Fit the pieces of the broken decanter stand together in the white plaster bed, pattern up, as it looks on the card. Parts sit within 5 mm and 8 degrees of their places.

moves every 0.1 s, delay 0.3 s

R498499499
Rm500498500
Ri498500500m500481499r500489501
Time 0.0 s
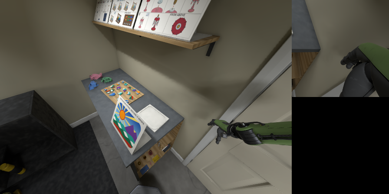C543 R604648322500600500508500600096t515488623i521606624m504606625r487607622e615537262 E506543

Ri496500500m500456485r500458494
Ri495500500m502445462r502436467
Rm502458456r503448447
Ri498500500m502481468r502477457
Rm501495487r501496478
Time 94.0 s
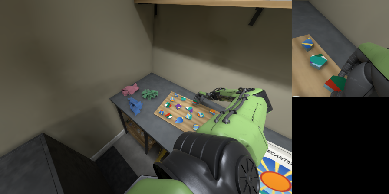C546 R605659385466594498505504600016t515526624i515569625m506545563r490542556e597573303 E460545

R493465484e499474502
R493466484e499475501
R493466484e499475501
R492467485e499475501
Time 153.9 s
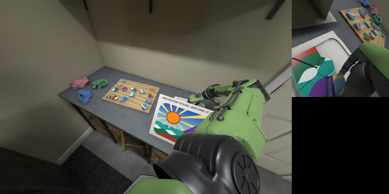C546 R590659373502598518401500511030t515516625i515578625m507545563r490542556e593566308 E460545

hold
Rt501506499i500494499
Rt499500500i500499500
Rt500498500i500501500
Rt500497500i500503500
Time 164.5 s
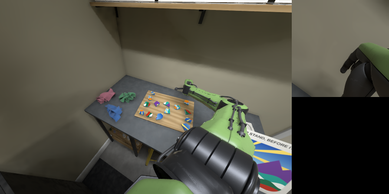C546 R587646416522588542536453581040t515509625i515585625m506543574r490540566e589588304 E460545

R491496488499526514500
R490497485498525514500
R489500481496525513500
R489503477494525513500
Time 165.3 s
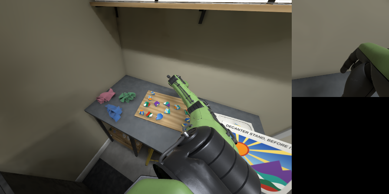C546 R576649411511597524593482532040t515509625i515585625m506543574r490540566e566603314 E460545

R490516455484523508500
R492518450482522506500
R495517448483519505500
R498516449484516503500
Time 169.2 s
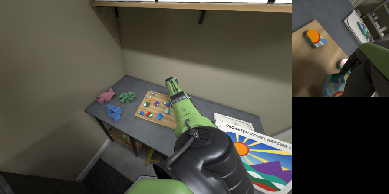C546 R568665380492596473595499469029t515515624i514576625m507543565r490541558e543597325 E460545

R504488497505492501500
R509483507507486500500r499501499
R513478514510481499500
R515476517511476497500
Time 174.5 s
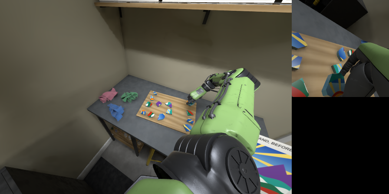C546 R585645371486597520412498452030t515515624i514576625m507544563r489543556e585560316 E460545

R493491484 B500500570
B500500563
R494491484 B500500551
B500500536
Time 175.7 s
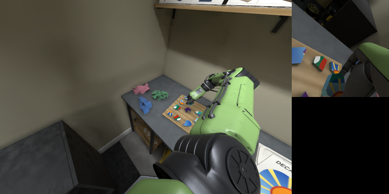C546 R585643372488597520412499452030t515515624i514576625m507544563r489543556e587560320 E460545

R498499498 B437500500
B432500500
B429500500
B427500500
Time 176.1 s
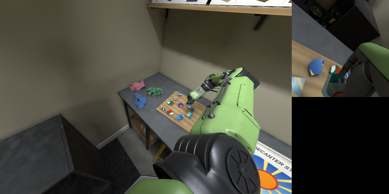C546 R585643372487597520412499452030t515515624i514576625m507544563r489543556e587560321 E460545

B428500500
B429500500
B432500500
B437500500
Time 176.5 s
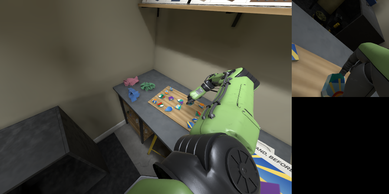C546 R585643372487597520412498452030t515515624i514576625m507544563r489543556e586560321 E460545

B443500500
Rt499512499i502487498m500501500 B450500500
B458501500
B468501500
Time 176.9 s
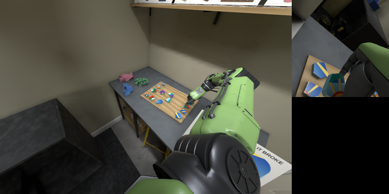C546 R585643372487597520412498452030t515515624i514576625m507544563r489543556e586560321 E460545

B478500501
B489500502
B496500495
Rt502513498i501488498 B500500480
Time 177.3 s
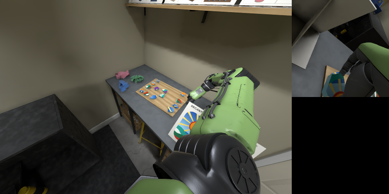C546 R585643372487597521412498452030t513515624i515575625m507545563r489543556e586560321 E460545

B501501460
R501499494 B501501444
R503495487 B500501436
B500501437
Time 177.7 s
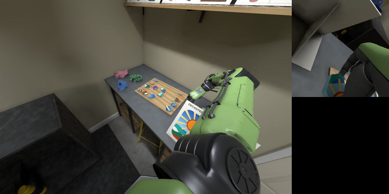C546 R585643372487597520412498452030t513515624i515575625m507545563r489543556e587560320 E460545

R493486478502501500500 B500500445
B500500459
R487490485 B500500479
R491492487
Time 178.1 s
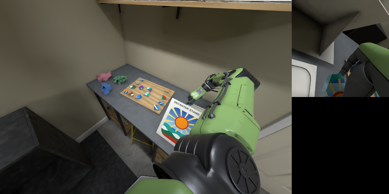C547 R585646370486597519412497452030t514515624i515575625m507545563r489543556e584560314 E460545

R494493487
hold
hold
Rt502512499
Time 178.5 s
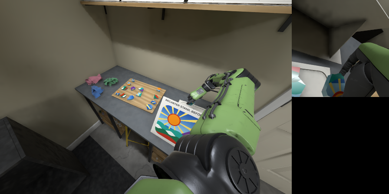C546 R585645371487597520412498453030t514515624i515575625m507545563r489543556e586560316 E460545

hold
hold
hold
hold
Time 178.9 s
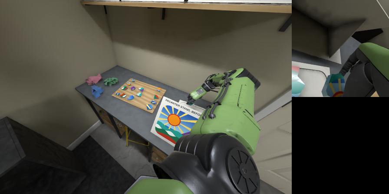C546 R585645371487597520412498453030t514515624i515575625m507545563r489543556e586560316 E460545

hold
R494494481500501499500
R494497480499501499500
R493493484500500500500
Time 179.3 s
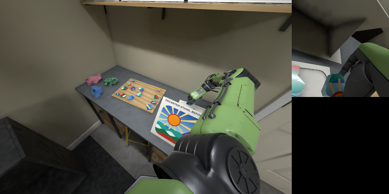C546 R585645370487597520412498453030t515515625i515575625m507545563r489543556e586560315 E460545

R492485490
R492484491501499500500
hold
R493491485
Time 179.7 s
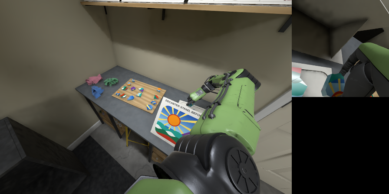C546 R585647369487597519412498453030t515515625i515575625m507545563r489543556e586560315 E460545

hold
hold
R493496484e500504500
R493503484t500513498e500512500
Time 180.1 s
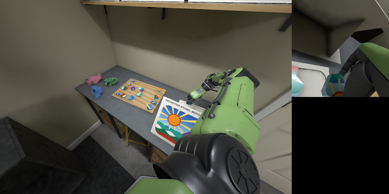C546 R585644371487597520412498452030t515515625i515575625m507545563r489543556e586560316 E460545

R494512485e500519500
R495518485e500523500
R494520486e500524500
R494519486e500524500
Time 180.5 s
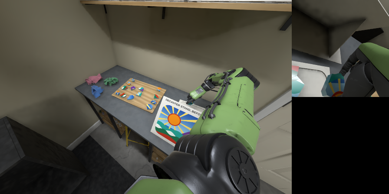C546 R584644371487597520412498452030t515515625i515575625m507545563r489543556e586560316 E460545

R494516486e500523500
R494515486e500523500
R495513486e499523501
R494506486e499519501
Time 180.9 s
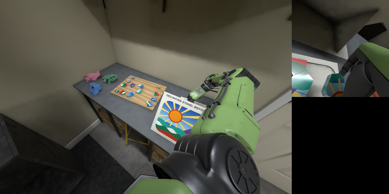C546 R584645371487597520412498452030t515515624i515575625m507545563r489543556e586560316 E460545

R494498486
hold
R494491485
hold
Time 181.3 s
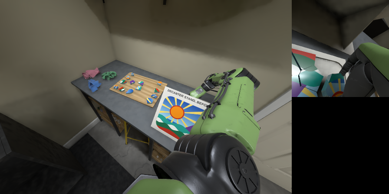C546 R585644371487597520412498452030t515515624i515575625m507545563r489543556e586560316 E460545

hold
R494496486501501499500
R494499486502502499500
R494500486502502499500
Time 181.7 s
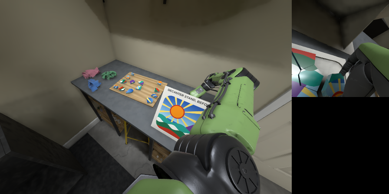C546 R585644371487597520412498452030t515515624i515575625m507545563r489543556e586560316 E460545

R495500485502501499500
R496497485
R496495484
R496492484
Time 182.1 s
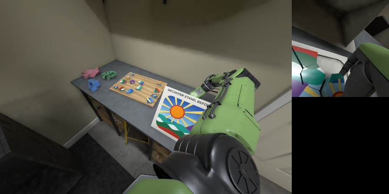C546 R585646371488597522411499454030t515515624i515575625m507545563r489543556e586560316 E460545

R496492484
R495493485
R494495486501500499500
R494496486
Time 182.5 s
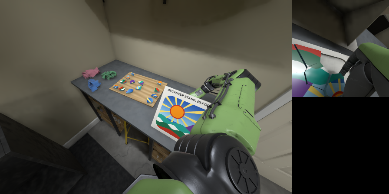C546 R585648370489597522411500454030t515515624i515575625m507545563r489543556e587560315 E460545

R494495486502501499500
R495493486501501500500
hold
hold
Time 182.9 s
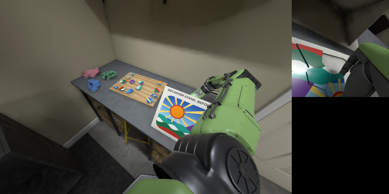C546 R585649370489597523411501454030t514515624i515575625m507545563r489543556e587560315 E460545

hold
Rt501506499i501494499
Rt499500500i500499500
Rt500498500i500501500
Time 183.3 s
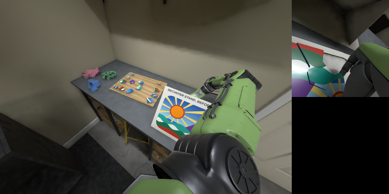C546 R585649370489597524411501455030t514515624i515575625m507545563r489543556e587561315 E460545

Rt500497500i500503500
Rt500496500i500504500
Ri500504500
Rt500499500i500503500m500499504r500499503
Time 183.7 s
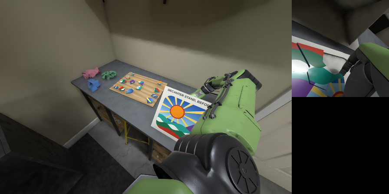C546 R585649370489597524411501455032t514514624i515577625m507545563r489543556e587561315 E460545

Rt501500500i500502500m500499506r501498506
R494490486m500500506r501497507
R494487487499499500500m500500506r501499506
R494482487498499500500m500499505r500500504
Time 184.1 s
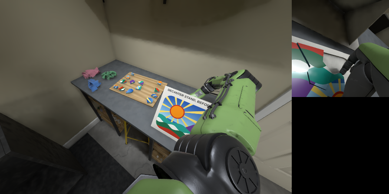C546 R585649370489597524411501455038t514510624i515581625m507545563r489543556e587561315 E460545

R494478487497499501500t500501500m500499504r500500503
R494479486497500501500
Rm500500501
hold
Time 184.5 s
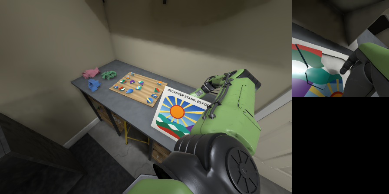C546 R585648371489597522411500454037t515511624i515582625m507544572r490540564e586560316 E460545

hold
Rm500500501
R494488485e499496501
R494480485e499488501
R494471485e499480501
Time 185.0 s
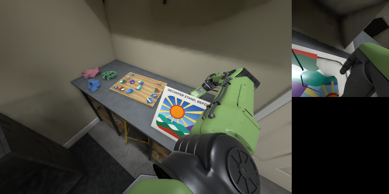C546 R585644371488597519411498454036t515511624i515582625m507544574r490540566e586560316 E460545

R493465485e499476501
R493462485e498475502
R493463485e498475501
R493466484e499476501
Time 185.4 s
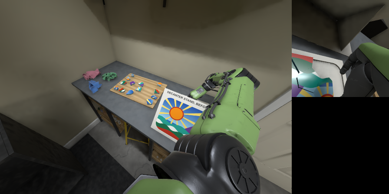C546 R586644371488597519411498454036t515511624i515582625m506544575r490540566e586561316 E460545

R493467483501500499500e499476501
R493470483e500477500
R493477483e500479500
R493485483
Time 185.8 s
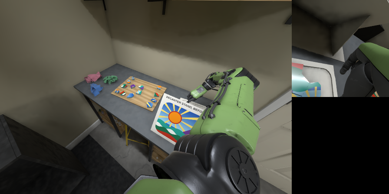C546 R586643371487597518412497453036t515511624i515582625m506544575r490540566e585561316 E460545

hold
R494492486
hold
R493491485
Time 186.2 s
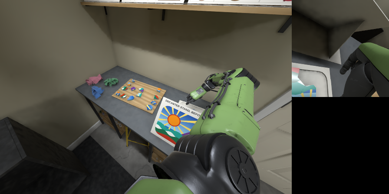C546 R585645370488597519412498453036t515511624i515582625m506544575r490540566e586560316 E460545

B500500502
B500500512
B500500529
R492491486 B500500547
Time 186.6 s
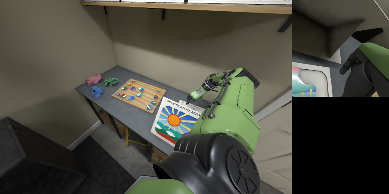C546 R585644370488597519412498453036t515511624i515582625m506544575r490540566e586560316 E460545

R490491486 B500500560
B500500564
B500500560
B500500549
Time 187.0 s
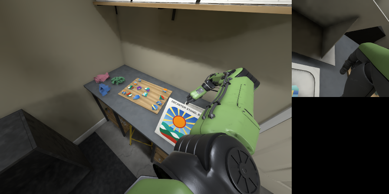C546 R585644371487597519412498453036t515511624i515582625m506544575r490540566e587560314 E460545

B500500532
B501500514
R497496490 B509500503
B523500498
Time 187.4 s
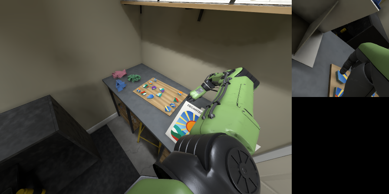C546 R585644371488597519412498453036t515511624i515582625m506544575r490540566e587560316 E460545

B539500498
B551500498
B559500498
B563500499
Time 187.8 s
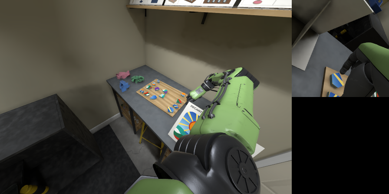C545 R584643373488597520412498453036t515511624i515582625m506544575r490540566e585560321 E460545

B563500500
B559500500
B552500501
B542500501
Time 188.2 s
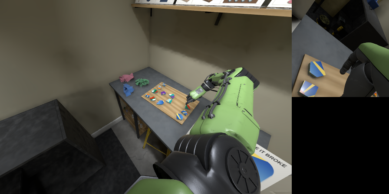C546 R585643372488597519412498453036t515511624i515582625m506544575r490540566e589560319 E460545

B528500501
B513500500
B503500492
B499500475
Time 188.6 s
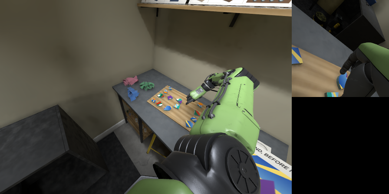C546 R585643372488597519412498453036t515511624i515582625m506544575r490540566e588560319 E460545

R501499497 B499500455
B500500441
R499494487 B500500436
B500500438
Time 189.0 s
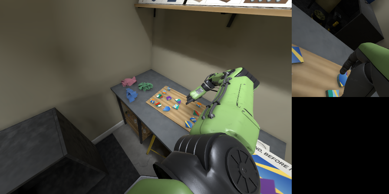C546 R585643371488598519412498453036t515511624i515582625m506544575r490540566e584560321 E460545

B500500447
B500500464
R489491487 B500500484
R491494489
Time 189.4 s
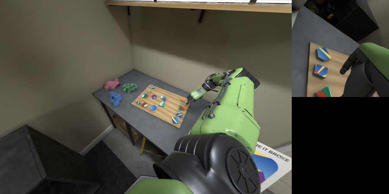C546 R585645370487597519412497453036t515511624i515582625m506544575r490540566e582560317 E460545

hold
hold
hold
R493490484
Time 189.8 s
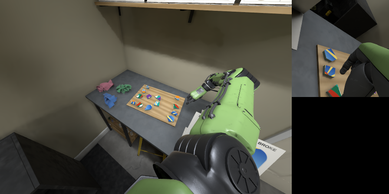C546 R585645370488597519412498453036t515511624i515582625m506544575r490540566e586560315 E460545

hold
hold
hold
hold
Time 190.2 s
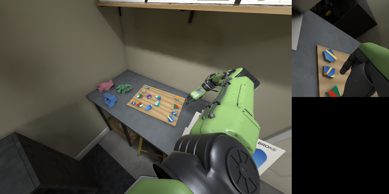C546 R585644371488597519412498453036t515511624i515582625m506544575r490540566e586560316 E460545

R497494489504505500500
R500499496508511500500
R503503505512517500500
R503504512514521500500
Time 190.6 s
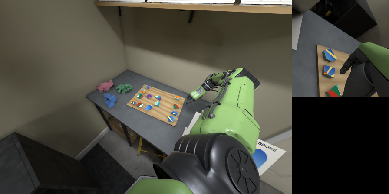C546 R585644371488597519411498454036t515511624i515582625m506544575r490540566e586560316 E460545

R500502518516524502500
R496500522517525503500
R491496526517526505500
R488492528517526506500
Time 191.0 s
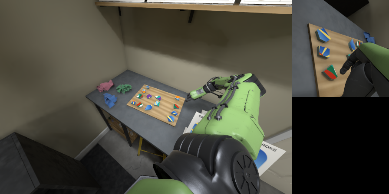C546 R589649380494593537403503477036t515511624i515582625m506544575r490540566e590563312 E460545

R484486530516526507500
R481481530516526508500
R479475531515526510500
R478470529515525512500
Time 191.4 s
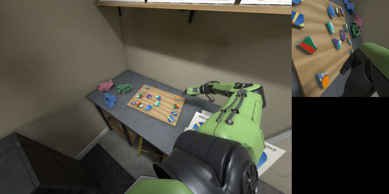C546 R587650398504582557401496513036t515511624i515582625m506544575r490540566e594569307 E460545

R478464528514525513500
R478460525513525514500
R478456521511525515500
R480454517511525517500
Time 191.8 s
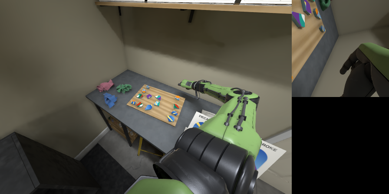C546 R580641416515572568413477544036t515511624i515582625m506544575r490540566e593577306 E460545

R483452513509524518500
R486453509508523519500
R489455505507523519500
R491460501505523520500
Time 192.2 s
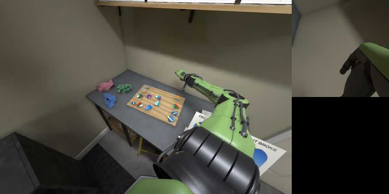C546 R571625431524567570441453566036t515511624i515582625m506544575r490540566e589583308 E460545

R494466499503522520500
R496472498502521521500
R499480497500521521500
R501486496497521522500
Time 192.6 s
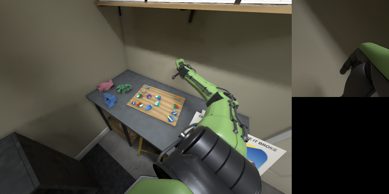C546 R567607437527570566480437575036t515511624i515582625m506544575r490540566e583585312 E460545

R503496494495521522500
R504506491493520522500
R506522485490520521500
R508535481488520519500
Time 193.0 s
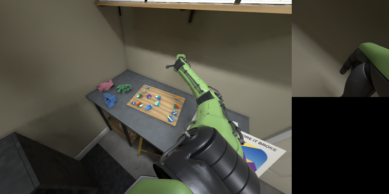C546 R565601438523579556523439576036t515511624i515582625m506544575r490540566e574589317 E460545

R510549476487519516500
R510558471486518514500
R511564466486517511500
R512563463487515508500
